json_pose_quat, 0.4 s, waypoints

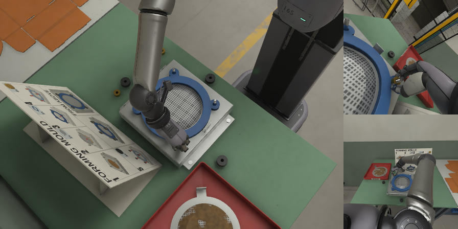R 550 -40 79, 0 0 -100, -1 100 0, 15, tips 14 25 104, 20 53 106, 4 51 105, -9 36 46. Base. Camera 768 176 991, -27 -29 -92, -68 74 -3
{"arm": {"position": [0.550, -0.040, 0.079], "rotation": [0.000, 0.003, -1.000, 0.000], "gripper": 0.015, "thumb": [0.014, 0.025, 0.104], "index": [0.020, 0.053, 0.106], "middle": [0.004, 0.051, 0.105], "ring": [-0.009, 0.036, 0.046]}, "base": [0.000, 0.000, 0.000]}

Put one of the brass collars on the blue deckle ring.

{"arm": {"rotation": [0.001, 0.010, -1.000, 0.000], "gripper": 0.013, "thumb": [0.013, 0.024, 0.104], "middle": [0.004, 0.052, 0.105], "ring": [-0.009, 0.035, 0.047]}}
